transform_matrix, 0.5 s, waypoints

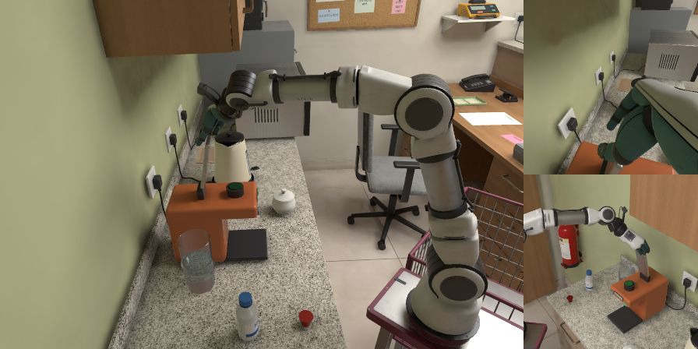R 502 -744 401, 39 -40 -83, -70 -71 0, 12, tips 15 27 124, 15 65 125, 6 44 75, -10 40 66. Camera 1038 18 812, -61 -61 -50, -69 72 -3
matrix: 0.591 -0.704 0.394 0.502 -0.582 -0.710 -0.396 -0.744 0.559 0.004 -0.829 0.401; gripper: 0.012; thumb: 0.015 0.027 0.124; index: 0.015 0.065 0.125; middle: 0.006 0.044 0.075; ring: -0.010 0.040 0.066

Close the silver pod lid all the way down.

matrix: 0.572 -0.698 0.432 0.456 -0.554 -0.716 -0.425 -0.698 0.606 0.004 -0.796 0.371; thumb: 0.015 0.028 0.124; middle: 0.006 0.043 0.075; ring: -0.010 0.041 0.065
